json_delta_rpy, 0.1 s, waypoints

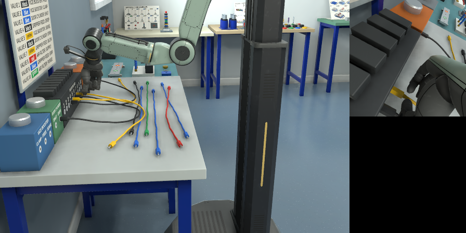R 595 -81 898, 19 22 -96, 1 -97 -23, 5, tips 22 39 129, 24 75 131, 8 51 88, -14 48 80. Base. Camera 276 1443 1357, -3 -94 -35, -100 4 -1

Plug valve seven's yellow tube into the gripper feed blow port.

{"arm": {"position": {"x": -9.3, "y": -7.7, "z": 19.1}, "grip": 0.05, "thumb": {"thumb_x": 0.1, "thumb_y": -0.4, "thumb_z": 0.1}, "index": {"index_x": 0.0, "index_y": -0.1, "index_z": -0.3}, "middle": {"middle_x": -1.0, "middle_y": 1.3, "middle_z": 2.4}, "ring": {"ring_x": 0.0, "ring_y": 0.0, "ring_z": 0.1}}, "base": {"forward": 0.1, "left": 0.0, "turn_left": 0.0}}
